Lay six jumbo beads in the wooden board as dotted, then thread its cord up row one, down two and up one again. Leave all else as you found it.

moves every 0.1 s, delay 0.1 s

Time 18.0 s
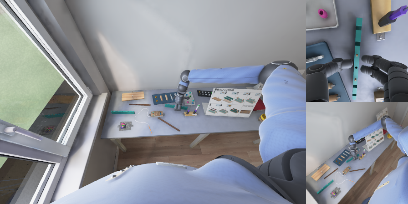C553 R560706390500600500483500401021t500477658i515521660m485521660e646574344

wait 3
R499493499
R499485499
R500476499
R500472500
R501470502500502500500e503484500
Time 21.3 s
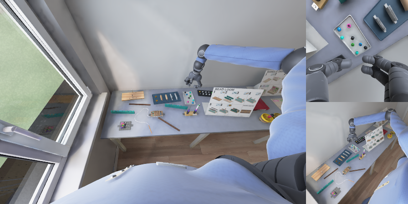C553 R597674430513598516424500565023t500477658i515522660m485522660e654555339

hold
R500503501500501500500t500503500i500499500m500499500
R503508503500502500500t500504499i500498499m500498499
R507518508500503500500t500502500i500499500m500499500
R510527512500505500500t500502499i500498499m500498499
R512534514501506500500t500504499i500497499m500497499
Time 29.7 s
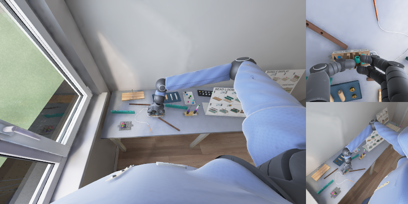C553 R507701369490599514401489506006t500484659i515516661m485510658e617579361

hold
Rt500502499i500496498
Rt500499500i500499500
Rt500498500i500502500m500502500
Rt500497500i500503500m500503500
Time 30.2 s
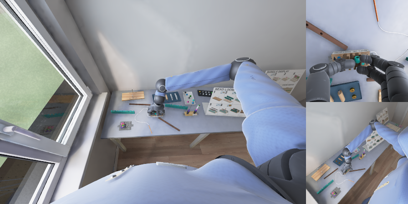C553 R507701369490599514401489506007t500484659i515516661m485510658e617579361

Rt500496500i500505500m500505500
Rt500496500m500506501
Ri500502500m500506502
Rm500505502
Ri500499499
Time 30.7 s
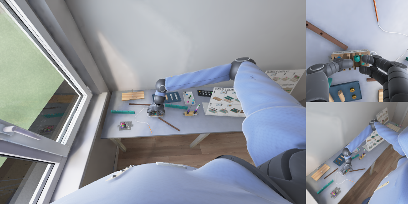C553 R507701369490599514401489506018t500479659i515520661m485517659e617579361

hold
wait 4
R499492499
R500485499
R504477503502500500500
R511473509504501500500e514480497
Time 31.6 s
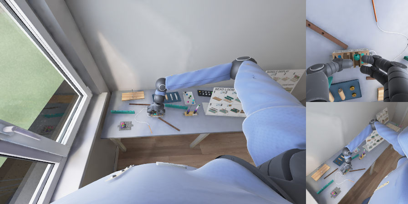C553 R507698369490599514401489506019t500478659i515520660m485519660e618578361

R523472519507501500500
R533474527509501500500
R541481534510502499500
R544487537509503498500e537489479
R545492538508503497500e534489480
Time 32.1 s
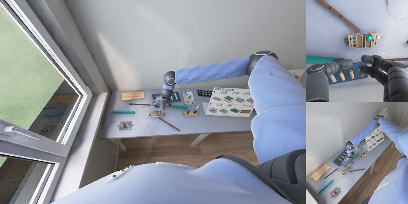C553 R521686381491596527401489506019t500478659i515520660m485519660e632568355

R545495539507502497500e532492479
R546498539505502497500e531497478
R546498539504502498500e528497478
R546498539e525495479
R546498540502501499500
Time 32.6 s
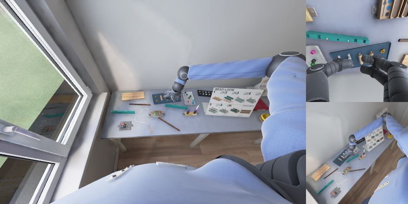C553 R546684403496593536401492510019t500478659i515520660m485519660e647564344

R546498540501501500500
R547499540499501500500
R547502539497500502500e513497488
R544506539497500503500e510499491
R543513537495499505500e504507495
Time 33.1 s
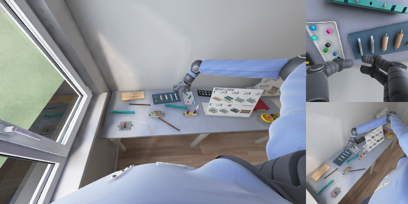C553 R571685425496594535401492511019t500478659i515520660m485519660e657562336

R541521534493498507500e500511498
R533524528494498508500e495514503
R522523519496498506500e492514506
R512519510498499504500
R504513503
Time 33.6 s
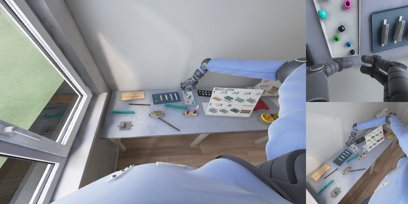C553 R590696441484596524402481509019t500478659i515520660m485519660e656566336

R500507499500500500500
hold
hold
hold
hold
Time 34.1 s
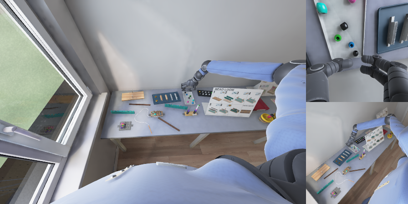C553 R591701442482596523402480509019t500478659i515520660m485519660e655569336

hold
hold
R498498500
hold
hold
R500498499
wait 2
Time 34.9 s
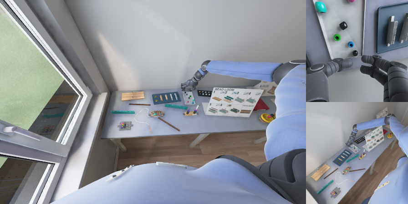C553 R591701442482596523402480509019t500478659i515520660m485519660e655569337

R499501498500498497500
R499505498499496494500
R499510498499495493500
R500513498499496493500
R500512498
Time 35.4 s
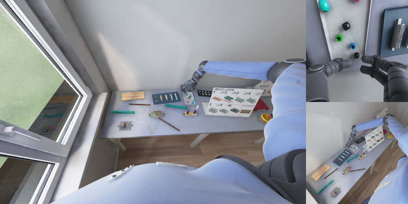C553 R591704442488597521401487503019t500478659i515520660m485519660e652569339

R499509499
R500504498
hold
hold
hold
hold
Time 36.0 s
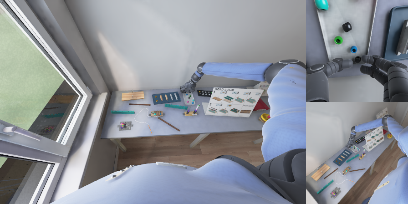C553 R591708441490597521401490503019t500478659i515520660m485519660e650571341

R499499500t500506500i500495500m500495500
hold
R499499500i500495500m500495500
Rt500500499i500499500m500499500
Rt500501498i500498499m500499499
Rt500503497i500497498m500498498
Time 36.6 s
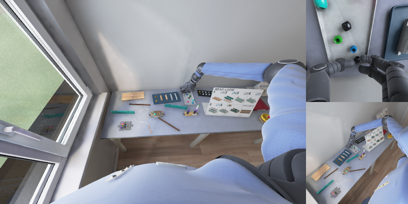C553 R591708442490597521401489503010t500483659i515516660m485514660e649571341

Rt500504497m500497498
Rt500505498i500495498m500497499
hold
hold
Rm500499500
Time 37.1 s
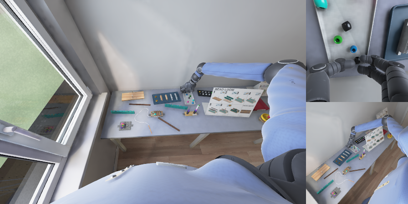C553 R591708442490597521401490503007t500484658i515516660m485511658e649571341

Rt500505498i500494497m500499500
R499492499
R499485498
R497477497501500499500e503488500
R494471495502500499500
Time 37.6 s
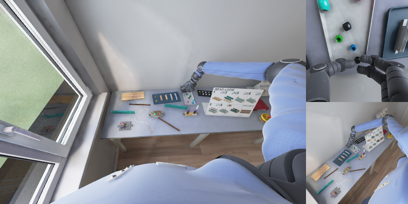C553 R591705441490597521401490503006t500485658i515516660m485510658e650570341

R484469487504500497500
R473472476507501495500
R461478468508501495500
R456483463508500496500e501497499
R452489461506499497500e496500504
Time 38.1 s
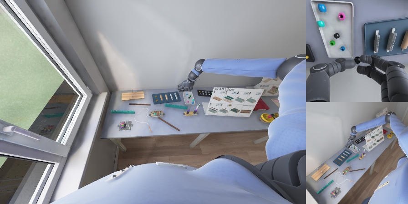C553 R578691431497595532400496503006t500485658i515516660m485510658e655563338

R452494461504499499500e492503507
R451498460502499500500e488507510
R452498460501499500500e485506513
R452499460500499501500e481506515
R451499460499498501500
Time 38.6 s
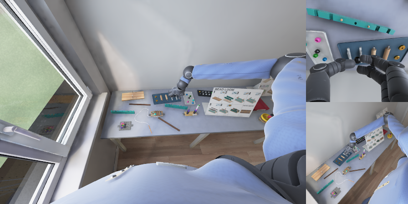C553 R553689410498592538400497501006t500485658i515516660m485510658e650564342

R452499461497498502500i500493497m500499500
R452499462496498502500
R452499461494498502500e471505520
R453499462493498502500e468502521
R452500462492498501500
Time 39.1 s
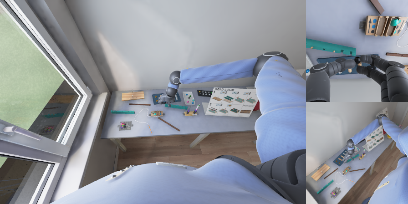C553 R528689390494595532400494498006t500485659i515516660m485509658e636568352

R453502463491498500500
R460504469491498499500
R468506475491499498500t500504498m500501500
R481509484494500498500e478505510
R491511492497500499500
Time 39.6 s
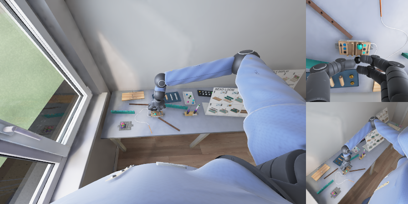C553 R508692373494598518400495496006t500485659i515516660m485510658e616571363

R498507498
hold
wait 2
R499499499
hold
hold
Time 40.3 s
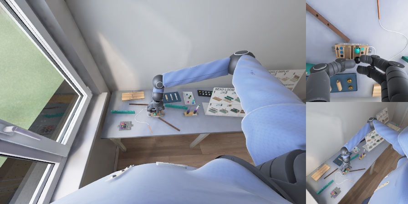C553 R507695372494599516400495496006t500485659i515516660m485510658e613572364

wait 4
R500499499
hold
hold
R499499499
R499499499499500500500
R499502500497502500500
R500506501495505500500
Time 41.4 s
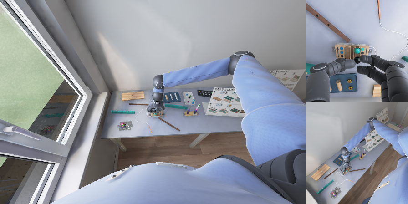C553 R507695372494599516400495496006t500485659i515516660m485510658e613573364

R500511502494507500500
R500512502494507501500
R500511501496505501500
R500508498499502500500
R499504496
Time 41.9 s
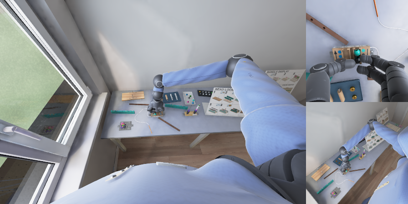C553 R507701373495600507400494507006t500485659i515516660m485510658e613577363

R499501495
hold
R499499498
hold
hold
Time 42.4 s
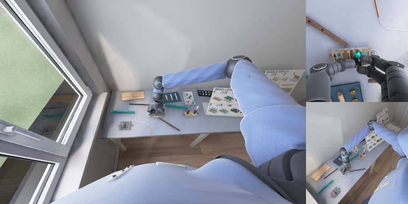C553 R507702372495600507400495507006t500485659i515516660m485510658e612578363

hold
Rt500502499i500496498
Rt500501500i500499500
Rt500499500i500501500m500501500
Rt500497500i500503500m500503500
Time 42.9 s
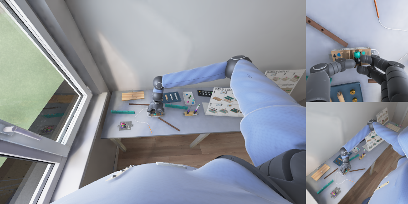C553 R507702372495600507400495507006t500485659i515516661m485510658e612578363

Rt500495500i500504500m500505500
Rt500495500i500504500m500507501
Ri500502500
Rm500504502
Ri500500499m500503501
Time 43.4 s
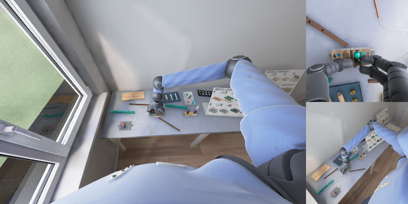C553 R507702372495600507400495507017t500479659i515520661m485517659e612578363

Rm500502501
hold
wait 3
R500493499
R500485499
R505477501502500500500
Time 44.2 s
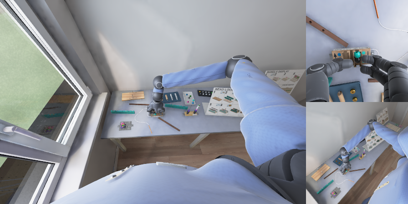C553 R507700372495600507400494507019t500479659i515520660m485519660e613577363

R513473504505501500500e518481496
R527472509509501501500
R539473514512501501500
R549479518512501500500
R552486520510502499500e551490471
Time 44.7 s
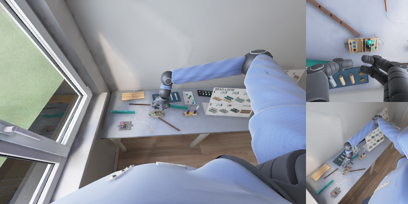C553 R521687377494597521401492507019t500479659i515520660m485519660e626569358

R553493521509502498500e547492470
R554496522508502497500e544494469
R554498522506501497500e542496467
R556499523504501497500e540496466
R556499523502502497500e535494469
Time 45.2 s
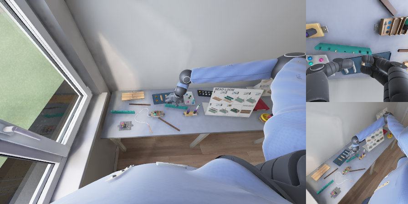C553 R550685390498594534401494509019t500479659i515520660m485519660e649564343

R554498522501502498500e530493470
R554498523500502498500e526494472
R554499523498501498500e522495475
R555503523497501498500e518498478
R553507523496502498500e514499484
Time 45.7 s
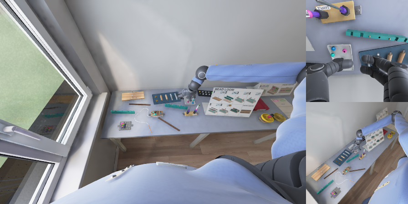C553 R580685403502594533401498512019t500479659i515520660m485519660e665560328

R551515521494502499500e508503490
R546521520493501500500e503505496
R537523516494501501500
R525521511495501501500
R513517505
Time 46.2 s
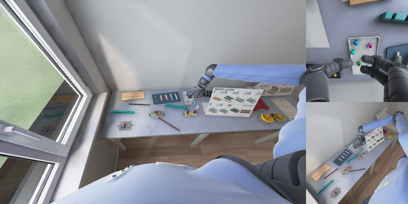C553 R604696413502598522401499514019t500479659i515520660m485519660e668561323

R505513501
R501507499
hold
hold
hold
hold
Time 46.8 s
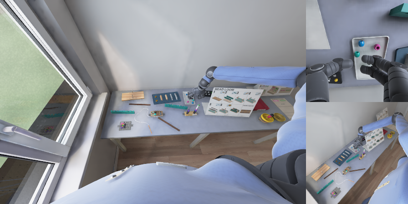C553 R606701414503598521401500514019t500479659i515520660m485519660e667564324

hold
hold
R498498500
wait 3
R500500498502497500500
R500502498505494499500
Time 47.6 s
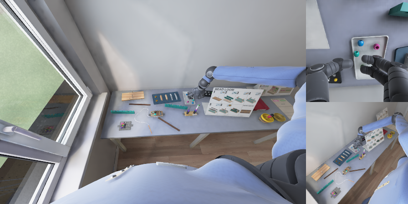C553 R606701414503598521401500514019t500479659i515520660m485519660e667564324

R501507497507492499500
R500510497508492499500
R500512497
R500510498502498500500
R500506499
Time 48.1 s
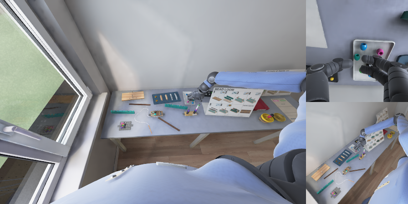C553 R606705414501595530400500503019t500479659i515520660m485519660e670567320

R499501499
hold
R499498499
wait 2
Rt500505500i500495500m500495500
R500498500e498498503
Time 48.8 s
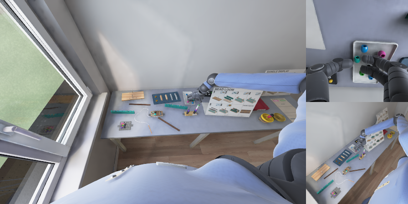C553 R606707414501595531400500502019t500479659i515520660m485519660e670568319

Rt500505500i500495500m500495500
Rt500504500i500496500m500497500
Rt500500499i500499500m500499500
Rt500502497i500497498m500499499
Rt500504496i500496497m500498498
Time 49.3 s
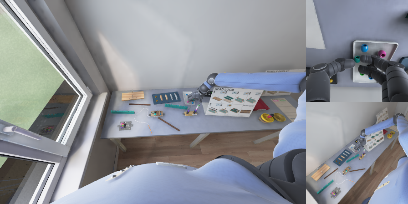C553 R607707414501595531400500502009t500483659i515516661m485514660e670567320

Rt500504497
Rt500505498i500495498m500497499
Ri500494498
hold
Ri500493497m500499500
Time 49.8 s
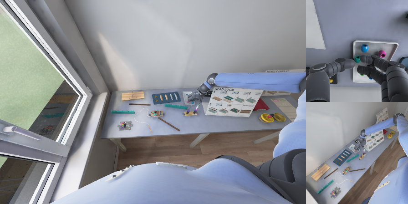C553 R607707414501595531400500502007t500484658i515517660m485511658e670567320

hold
R499494499
R499487499
R499479499
R497471500
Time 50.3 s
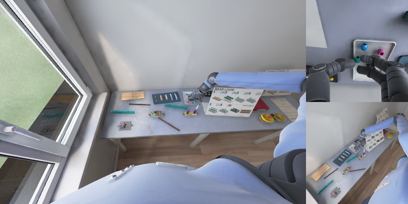C553 R606704414501595531400500502007t500484658i515517661m485510658e671566319

R490465501501500499500
R482462502
R469464498502500499500e494487510
R458470491502500499500
R449477483502499500500
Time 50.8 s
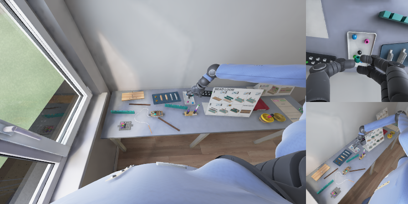C553 R597687414502594533400501502007t500484658i515517661m485510658e671560320

R447487477502499500500
R447494473502499500500e485503519
R446497472502499501500e480502522
R446498473501499501500
R446498474500498502500
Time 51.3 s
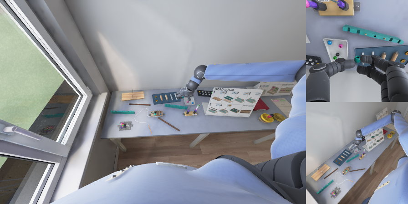C553 R569682402501593537400500501007t500484658i515517661m485510658e663559330

R445498474499498502500
R446499474499498502500e471506527
R445500476498498503500e469505527
R445500477498498503500e468508526
R444500477497498503500e465510526
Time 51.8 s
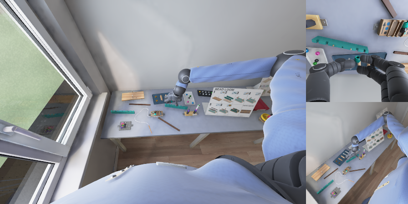C553 R541682389495593536400496498007t500484658i515516661m485510658e648562344

R445502478497498503500i500492496m500499500e463510525
R446505480497498504500e463510522
R449510480497498503500
R459516483497498502500
R472521488
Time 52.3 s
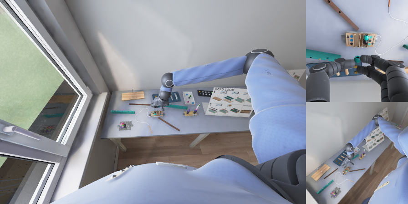C553 R513686377489595531401491494007t500484658i515516660m485509658e626568358

R485520493499499501500
R494516497
R498508499
hold
hold
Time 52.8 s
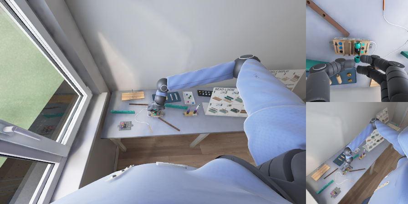C553 R507694375488595529401490493007t500484658i515516660m485509658e619576360

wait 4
R500499499
hold
hold
hold
R499504501500501500500e500500500
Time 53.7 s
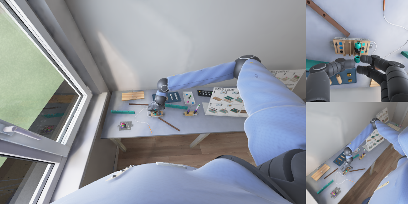C553 R507694375488595529401490493007t500484658i515516660m485509658e620576360

R498509504499501500500e498503500
R498511504
R498510502
R500507499500500500500
R500503496
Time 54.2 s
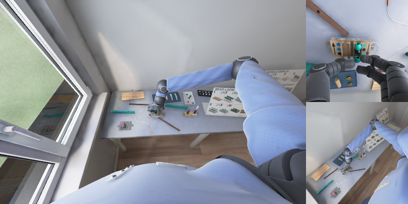C553 R507700377488595528401490494007t500484658i515516660m485509658e619578360

R499502495
R499502497
R499502498
hold
hold
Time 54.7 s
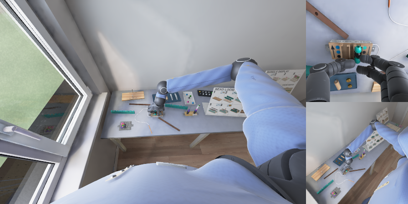C553 R507701376488595528401489495006t500484658i515516660m485509658e619579360

hold
Rt500502499i500496498
Rt500499500i500499500
Rt500498500i500502500m500502500
Rt500497500i500503500m500503500
Rt500496500i500505500m500505500
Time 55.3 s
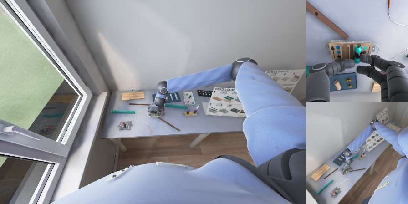C553 R507701376488595528401489495008t500483659i515517660m485510658e619579360

Rt500496500i500505500
Ri500504500m500503500
hold
Ri500499500m500504501
Ri500498500m500504501
Rm500504502
